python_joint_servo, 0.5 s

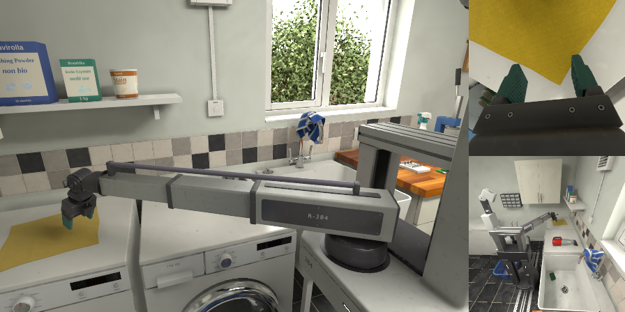R joints 34 222 223 -4 -66 -169, 807 -520 947, 30 -28 -91, -69 -72 0, 67. Torso joints 644. Base. Camera 492 435 1445, -27 -91 -31, -95 30 -3
arm.servo_j([0.588, 0.222, 0.223, -0.075, -1.159, -2.946])
arm.gripper.move(0.067)
torso.move(0.644)
base.move(0.000, 0.000, 0.000)

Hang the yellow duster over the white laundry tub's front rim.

arm.servo_j([0.587, 0.221, 0.222, -0.078, -1.144, -2.944])
torso.move(0.597)
